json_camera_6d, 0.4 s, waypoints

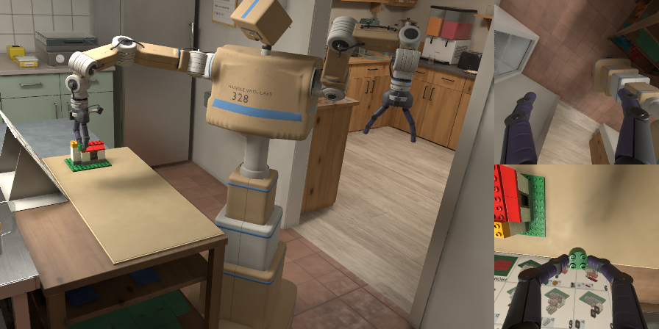R -620 -76 1767, -9 92 38, 63 35 -69, 24, tips 0 -19 145, 0 22 146. L 457 -98 1509, -9 92 39, -95 -19 23, 126, tips 0 75 146, 0 -74 147. Base. Camera 831, 9 -92 -38
{"right": {"position": [-0.620, -0.076, 1.767], "rotation": [0.771, -0.182, 0.610, 0.631, 0.350, -0.693], "gripper": 0.024, "thumb": [0.000, -0.019, 0.145], "index": [0.000, 0.022, 0.146]}, "left": {"position": [0.457, -0.098, 1.509], "rotation": [-0.288, 0.349, -0.892, -0.953, -0.192, 0.232], "gripper": 0.126, "thumb": [0.000, 0.075, 0.146], "index": [0.000, -0.074, 0.147]}, "base": [0.000, 0.000, 0.000]}

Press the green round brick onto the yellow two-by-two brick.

{"right": {"position": [-0.624, -0.078, 1.771], "rotation": [0.767, -0.177, 0.616, 0.635, 0.346, -0.691], "gripper": 0.011, "thumb": [0.000, 0.012, 0.129], "index": [0.000, -0.022, 0.120]}, "left": {"position": [0.453, -0.104, 1.512], "rotation": [-0.287, 0.347, -0.893, -0.954, -0.191, 0.233], "gripper": 0.126, "thumb": [0.000, 0.075, 0.146], "index": [0.000, -0.074, 0.147]}, "base": [-0.039, -0.051, -0.051]}
